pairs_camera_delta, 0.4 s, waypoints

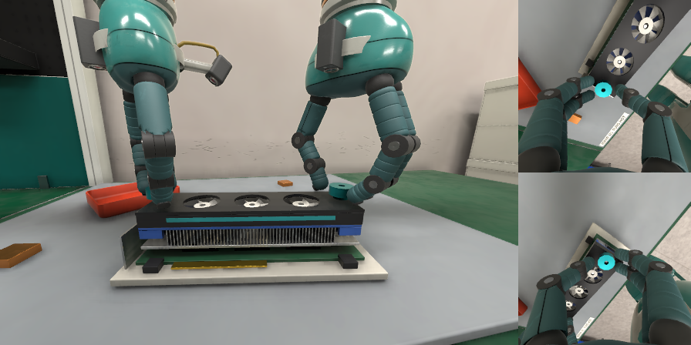R 86 9 196, 0 98 21, 64 16 -75, 28, tips 0 -23 145, 12 22 146, -12 22 146. L -101 11 187, 1 98 21, 54 17 -83, 29, tips 0 23 146, 12 -23 147, -12 -22 146. Base. Camera 139, 0 -98 -20

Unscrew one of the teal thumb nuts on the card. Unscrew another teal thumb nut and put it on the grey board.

R: position x=+2 y=+0 z=+1 rotation rx=+0.0 ry=+49.6 rz=+10.9 grip=+1 thumb thumb_x=+0 thumb_y=+0 thumb_z=+0 index index_x=+0 index_y=+0 index_z=+0 middle middle_x=+0 middle_y=+0 middle_z=+0 | L: position x=-2 y=+0 z=+0 rotation rx=+0.4 ry=+49.7 rz=+10.7 thumb thumb_x=+0 thumb_y=-1 thumb_z=+0 index index_x=+0 index_y=+0 index_z=+0 middle middle_x=+0 middle_y=+1 middle_z=+0
